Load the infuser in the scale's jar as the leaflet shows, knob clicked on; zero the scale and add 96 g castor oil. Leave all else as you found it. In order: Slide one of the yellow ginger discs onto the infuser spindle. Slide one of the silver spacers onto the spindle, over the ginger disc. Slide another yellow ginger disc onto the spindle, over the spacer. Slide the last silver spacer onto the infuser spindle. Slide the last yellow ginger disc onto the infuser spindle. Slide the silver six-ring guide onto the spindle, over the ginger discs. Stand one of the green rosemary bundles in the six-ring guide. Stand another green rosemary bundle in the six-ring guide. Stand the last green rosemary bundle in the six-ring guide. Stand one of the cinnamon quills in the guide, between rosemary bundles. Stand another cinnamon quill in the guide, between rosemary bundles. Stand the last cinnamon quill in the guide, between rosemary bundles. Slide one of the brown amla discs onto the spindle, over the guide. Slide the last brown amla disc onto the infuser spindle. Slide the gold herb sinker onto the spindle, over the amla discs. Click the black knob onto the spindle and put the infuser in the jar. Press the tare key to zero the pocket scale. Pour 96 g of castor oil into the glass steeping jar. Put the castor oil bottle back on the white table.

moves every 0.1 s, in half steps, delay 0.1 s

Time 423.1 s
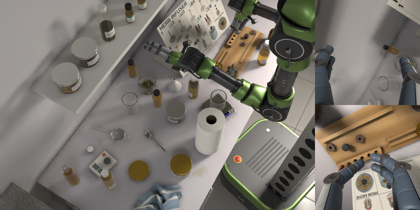C561 R585874558493600496424492435012t500485645i512514647m488514646e650809506 L490825483426536557550586511126t500575645i512426647m488426647e598812415

R526532570506528502500
R516518536
hold
hold
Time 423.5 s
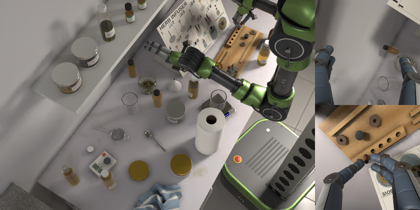C561 R590880572491600500414492450012t500485645i512514647m488514646e648807512 L490825484426536557550586511126t500575645i512426647m488426647e598812415

R501498498500500500500
hold
R500502500t500498500i500501500m500502500
R500508500
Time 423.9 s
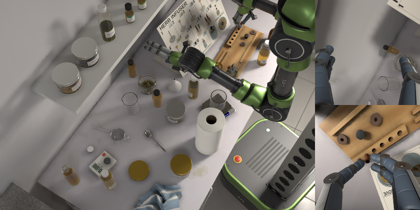C561 R590880572491600500413493450012t500485645i512514647m488514646e648807512 L490825483426536557550586511126t500575645i512426647m488426647e598812415

R498514499
R498518499
R500520497
R501522498
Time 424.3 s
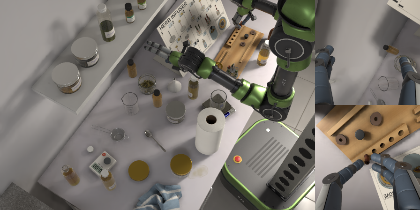C561 R590882572492600500413493450015t500484645i512515647m488515646e647807512 L490825483426536557550586511126t500575645i512426647m488426647e598812415

R501518498
R502512501
hold
hold
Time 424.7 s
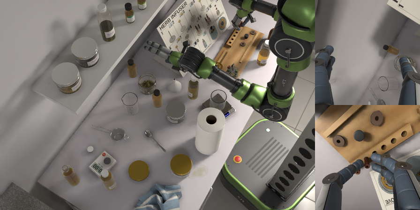C561 R590885572492600500413493450015t500483645i512515647m488515646e646807513 L490825483426536557550586511126t500575645i512426647m488426647e598812415

hold
Rt500504500i500496500m500496500
Rt500505500i500495500
Rt500505500i500495500m500496500
Rt500502500i500498500m500499500
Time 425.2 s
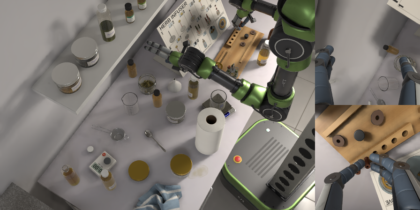C561 R590885572492600500413493450008t500487645i512512647m488513646e646807513 L490825483426536557550586511126t500575645i512426647m488426647e598812415

Rt500503499i500497499m500497499
R501498498
Rt500503499
R501492498
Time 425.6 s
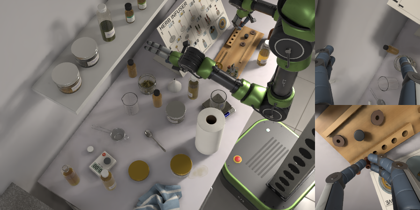C561 R590885572492600500413493450004t500489645i512509646m488512646e646807513 L490825483426536557550586511126t500575645i512426647m488426647e598812415

R501484498
R501472498m500497499
R501464496
R500454473500490500500
